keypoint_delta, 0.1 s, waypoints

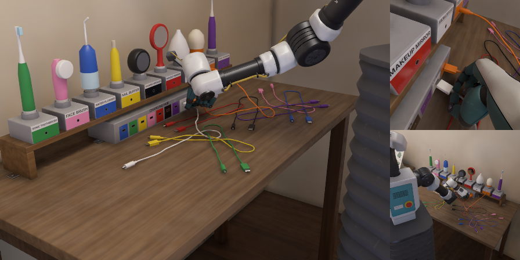R -16 512 1441, -33 91 24, 58 0 81, 0, tips 17 37 106, 19 52 108, 7 44 69, -10 41 62, -21 40 56. Base. Camera 533, 0 38 93, 100 1 0

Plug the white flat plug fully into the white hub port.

R498499502497499497502499504t501509496i502491494m500500497r500500497l500500499 B500500500
